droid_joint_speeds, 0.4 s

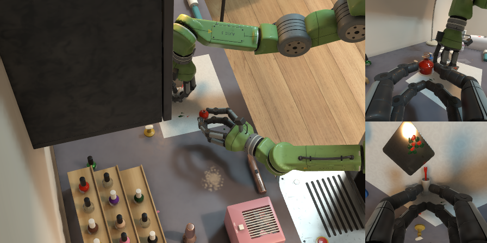R joints 14 8 45 47 151 117 -12, 589 -277 778, 13 16 -98, -77 64 0, 7, tips 18 -11 146, 18 12 146, -18 5 145, -18 -5 145. L joints -20 -34 75 37 100 -37 2, 544 -117 856, 59 -79 -17, -80 -60 0, 22, tips 18 18 146, 18 -20 146, -18 -5 145, -18 5 145. Torso joints 654. Camera 901 776 2319, -17 -52 -84, -96 27 3

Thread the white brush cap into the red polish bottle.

[0.00, -0.03, 0.22, 0.01, -0.18, 0.32, -0.15, 1.00, 0.000, 0.000, 0.000, 0.000, 0.000, 0.000, 0.000, 0.000, 0.000, 0.000, 0.000, 0.000, 0.00, 0.00, 0.00, 0.00, 0.00, 0.00, 0.00, 0.94, 0.000, 0.000, 0.000, 0.000, 0.000, 0.000, 0.000, 0.000, 0.000, 0.000, 0.000, 0.000, 0.000]
